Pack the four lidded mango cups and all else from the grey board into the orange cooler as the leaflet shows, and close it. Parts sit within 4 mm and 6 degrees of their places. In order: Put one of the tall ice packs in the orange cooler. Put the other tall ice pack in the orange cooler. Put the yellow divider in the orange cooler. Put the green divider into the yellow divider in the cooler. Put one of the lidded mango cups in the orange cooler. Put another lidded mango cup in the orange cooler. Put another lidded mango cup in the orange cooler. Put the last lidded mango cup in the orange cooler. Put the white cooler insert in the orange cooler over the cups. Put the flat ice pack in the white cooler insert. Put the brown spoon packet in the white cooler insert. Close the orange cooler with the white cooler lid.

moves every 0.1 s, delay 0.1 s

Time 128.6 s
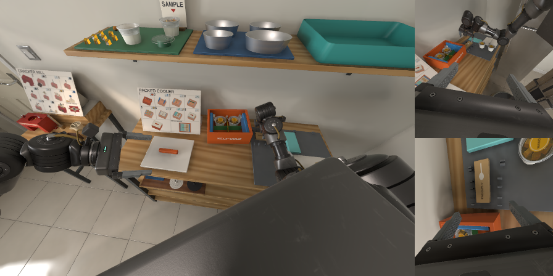C552 R585657384529591529494532405108e582634297 L455594306587543524520513403110e363594246

R529510470503531515500
R529510471503531515500
R529511471504531515500
R529511471504532515500
R528510471503531515500
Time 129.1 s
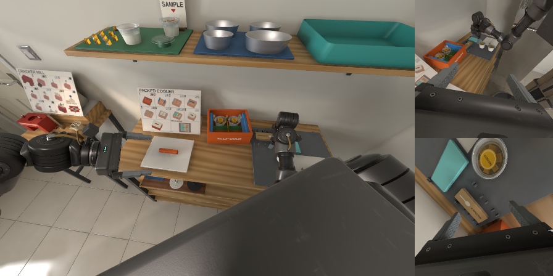C552 R600662368516596523436528428108e576639286 L455594306587543524520513403110e363594246

R528510472503531515500
R526509474503529514500
R523508478503525512500
R519507482502521510500
R513505487501514507500
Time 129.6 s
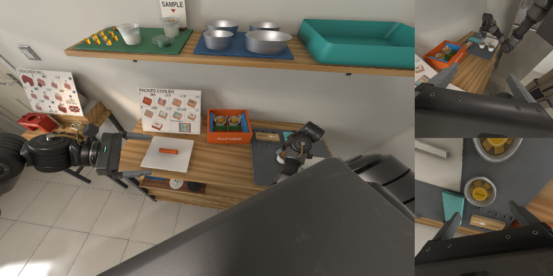C552 R613666356503597524405510470108e570641285 L455594306587543524520513403110e363594246

R508503492501509504500
R504502496500505502500
R502501498
R501500499500501500500
hold
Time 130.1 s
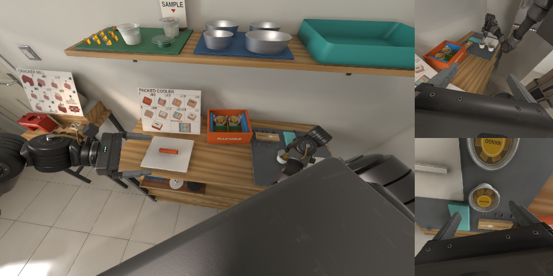C552 R616667353501597524402506479108e569641285 L455594306587543524520513403110e363594246

hold
R500504500497500501500
R501509501495500503500
R501516502495500504500
R501520503496500503500
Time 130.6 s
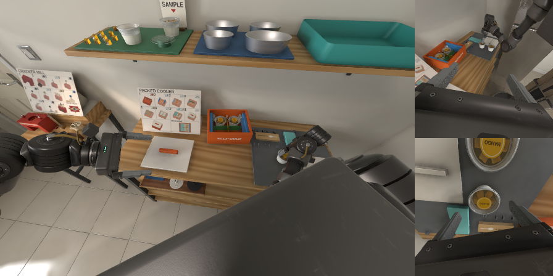C552 R616671354498598519402502479108e571640287 L455594306587543524520513403110e363594246

R500521503497500501500
R499519502
R499515501
R500510501
R500506501
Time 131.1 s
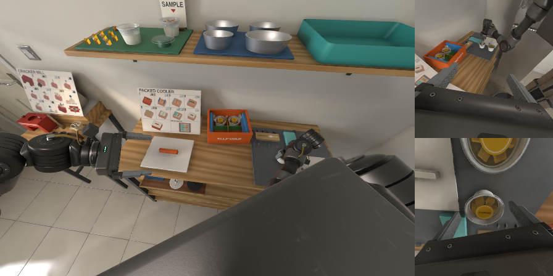C552 R616680355496599516402500479108e569640288 L455594306587543524520513403110e363594246

R500503500
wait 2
R500500500
hold
R500500500500500500460
R500500500500500500460
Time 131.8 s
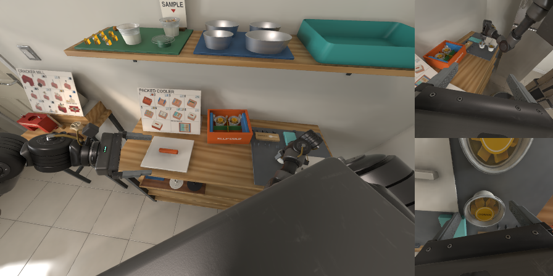C552 R616681355497599517402500479108e569640288 L455594306587543524520513403110e363594246

R500500500500500500460
R500500500500500500460
R500500500500500500460
R500500500500500500490
R500498500500500500490
R500491499502500499490
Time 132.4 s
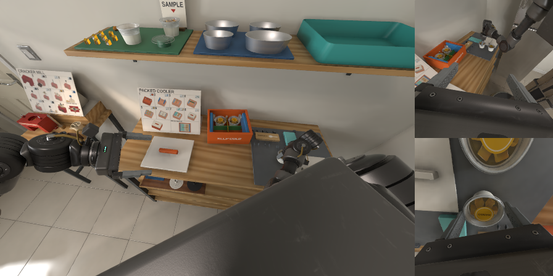C552 R616681355497599517402500479086e569640288 L455594306587543524520513403110e363594246

R500481500504499498500
R498472500506498496500
R495467502506496495500
R488469506506492495500
R482473512505487495500
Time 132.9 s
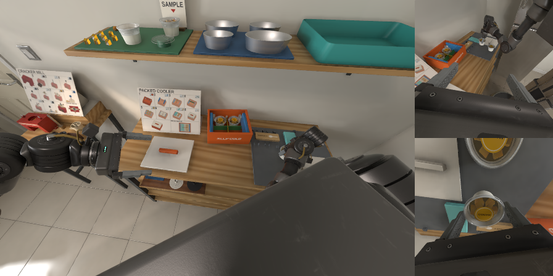C552 R614667356502597526404509473086e567641286 L455594306587543524520513403110e363594247

R477481515503483495500
R475486516502482495500e498500503
R474488516501481495500e497500504
R474488515501480495500e495499506
R474487516502480495500e492498508
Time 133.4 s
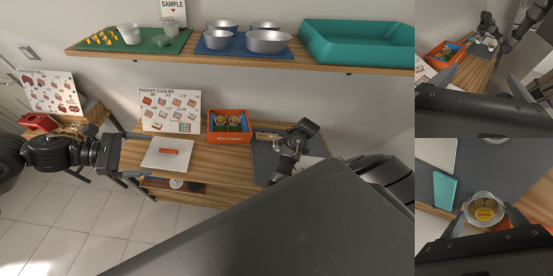C552 R600659364502595530420519443086e565641287 L455594306587543524520513403110e363594246

R474488516502481495500
R473489516501481495500
R474489515501481495500
R473488515501481495500
R474488515501481496500
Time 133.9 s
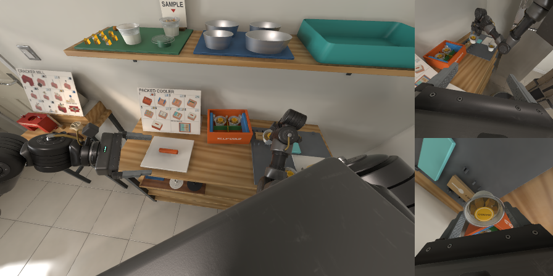C552 R586653372500595532447527420086e562640292 L455594306587543524520513403110e363594246

R473488516502481496500
R473489515502481496500
R473489515501481495500
R473489515501481495500
R473490515501481495500
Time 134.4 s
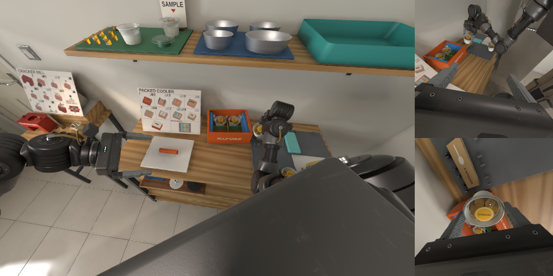C552 R572647381497594534481533407086e557637299 L455594306587543524520513403110e363594246

R472490515501481496500
R472490516501480496500
R472490515502481496500
R471490515502481496500
R471491515501481496500
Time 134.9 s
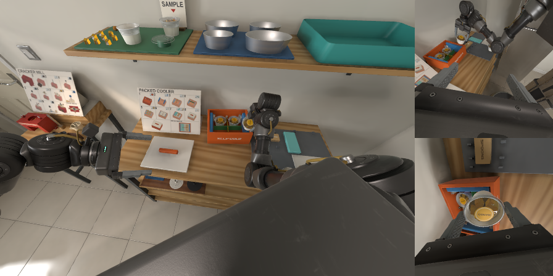C552 R557643389492594534518534408086e550633306 L455594306587543524520513403110e363594246

R471491515501481496500
R470492514501480496500
R469493514501480496500
R469493515500481497500
R467495514500481497500
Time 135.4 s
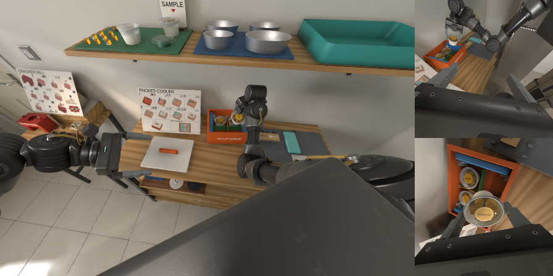C552 R541639397488594530551532421086e543628314 L455594306587543524520513403110e363594246

R466498513500481497500
R465504511499483499500
R467511508497486501500
R475517503497493502500
R484521499497498503500
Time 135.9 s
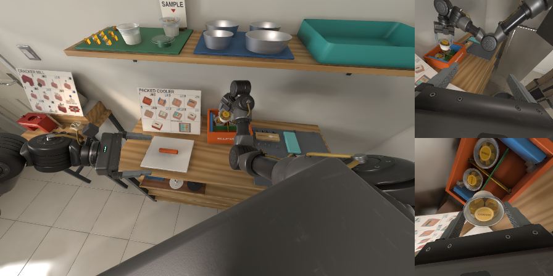C552 R524643402482596523571529436086e535622319 L455594306587543524520513403110e363594246

R493519497
R498514498499500501500
R500507500
R500504500
hold
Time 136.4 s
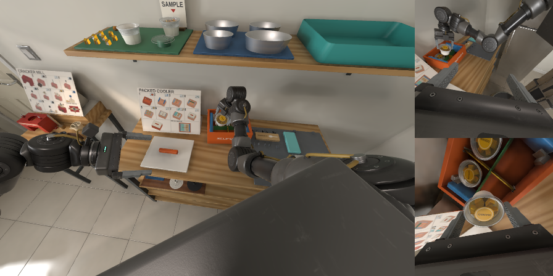C552 R522650402479596521571529436086e535624317 L455594306587543524520513403110e363594246

hold
hold
R500500502
R500502504499500500500
R499503507
R499504507498500499500
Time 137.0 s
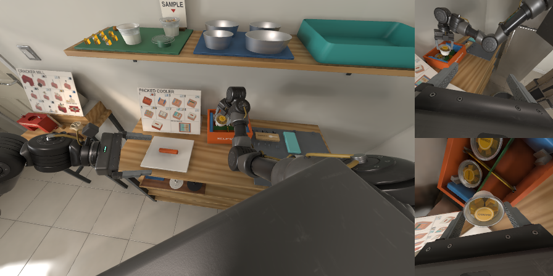C552 R522651403480596520571528435086e535623319 L455594306587543524520513403110e363594246

R500506504497501499500
R501508500495501499500
R501510498494500499500
R501510498493500498500
R500512498492500498500
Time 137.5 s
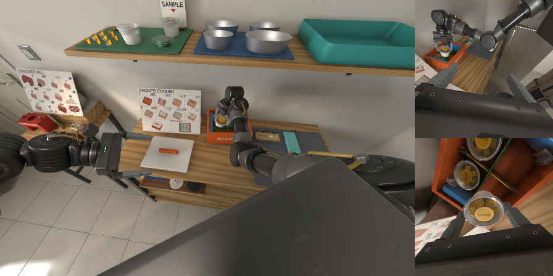C552 R522655404482598512571522433086e537620323 L455594306587543524520513403110e363594246

R500513498491500498500
R501513498491500498500
R501513498491500498500
R501513497492500498500
R501513497492500498500
